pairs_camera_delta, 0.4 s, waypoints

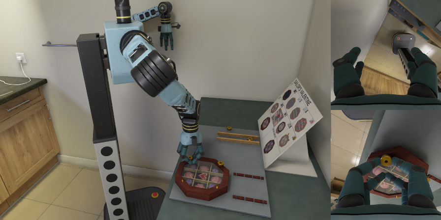R 103 199 937, 6 93 37, 97 -13 19, 18, tips 18 -16 131, 19 18 131, -19 4 127, -19 -7 127. L 7 -397 1448, 4 89 45, 25 42 -87, 106, tips 19 61 131, 19 -61 131, -19 -61 131, -19 61 131. Base. Camera 662, -4 -90 -44

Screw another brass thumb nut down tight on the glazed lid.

R: position x=-16 y=-2 z=+5 rotation rx=+2.0 ry=+52.2 rz=+25.8 grip=-15 thumb thumb_x=+0 thumb_y=+15 thumb_z=-6 index index_x=+0 index_y=-24 index_z=-10 middle middle_x=+0 middle_y=-11 middle_z=-6 ring ring_x=+0 ring_y=+11 ring_z=-5 | L: position x=+0 y=+0 z=+0 rotation rx=-0.1 ry=+0.0 rz=+0.0 grip=+1 thumb thumb_x=+0 thumb_y=+0 thumb_z=+0 index index_x=+0 index_y=+0 index_z=+0 middle middle_x=+0 middle_y=+0 middle_z=+0 ring ring_x=+0 ring_y=+0 ring_z=+0 | base forward=+0 left=+0 turn_left=+0.0
